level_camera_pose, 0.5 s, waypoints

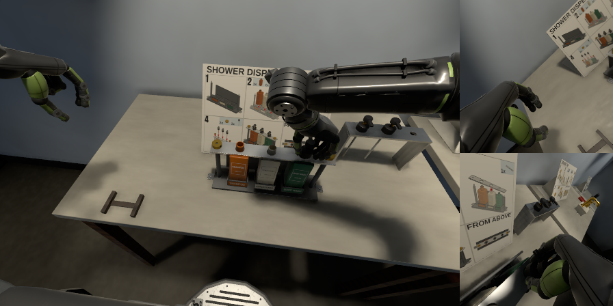R 197 392 339, 1 100 0, 97 0 26, 24, tips 15 28 124, 21 66 126, 4 67 126, -13 59 122, -28 61 109. L -329 263 341, 0 100 0, -29 0 -96, 33, tips 15 -23 125, 23 -71 125, 7 -71 125, -10 -40 66, -21 -39 59. Base. Head 7 50. Camera 572, 0 77 64, 100 0 0
R549598335501600500597500526024t500500500i500500500m500500500r500500500l500500500 L418566335500600500471500404033t500500500i500500500m500500500r500500500l500500500 B500500500 E500500

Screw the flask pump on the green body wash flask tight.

R549598335501600500596499527029t500497500i500503500m501503500r500503500l500503500 L418566335501600500471500404033l500500499
